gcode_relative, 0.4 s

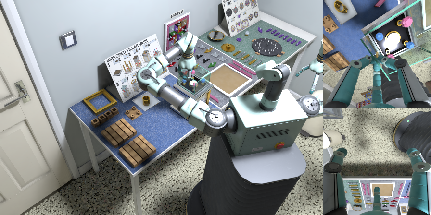R 304 -452 254, 0 0 -100, 0 100 0, 142, tips 0 -82 147, 71 41 147, -71 41 147. L 456 219 273, 3 -4 -100, 56 -83 4, 0, tips 0 10 146, 6 -4 146, -6 -4 145. Base. Camera -705 610 1329, 67 -15 -73, -21 -98 1

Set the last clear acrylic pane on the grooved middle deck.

T2 G91 G1 X0.0 Y0.4 Z-16.7 A0.6 B-0.1 C-0.5 S0.0
